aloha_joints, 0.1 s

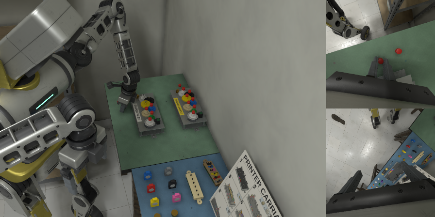R joints 133 37 -102 102 -54 97 -117, 379 -140 436, 0 0 -100, 0 100 0, 110. L joints 43 104 -107 121 70 -42 35, 89 440 15, -22 -5 -97, -21 98 0, 15. Torso joints 479. Base. Camera 733 -484 1129, -30 64 -70, 88 47 5
[0.749, 1.822, -1.875, 2.109, 1.224, -0.732, 0.604, 0.14, 2.313, 0.648, -1.788, 1.778, -0.950, 1.695, -2.037, 1.00, 0.479, 0.000, 0.000, 0.000]

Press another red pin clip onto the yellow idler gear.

[0.749, 1.822, -1.875, 2.109, 1.224, -0.732, 0.603, 0.00, 2.313, 0.647, -1.788, 1.777, -0.950, 1.695, -2.038, 1.00, 0.479, 0.000, 0.000, 0.000]
